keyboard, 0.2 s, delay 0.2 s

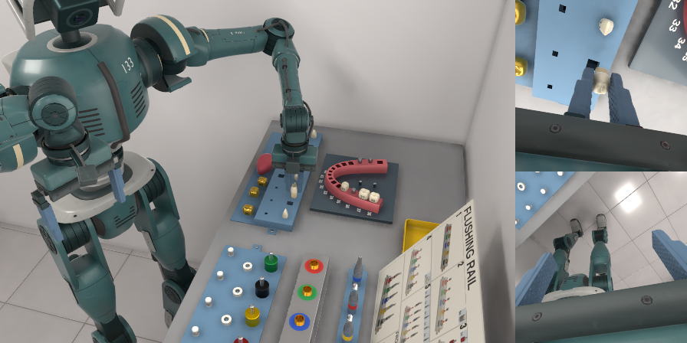R -295 553 606, 0 100 0, -67 0 -75, 110. L 74 844 1011, 1 100 -1, 98 -1 -19, 18. Base. Camera 923, -2 62 79, 100 3 0

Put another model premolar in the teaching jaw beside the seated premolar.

L> d40 r2 w15 q17 x18
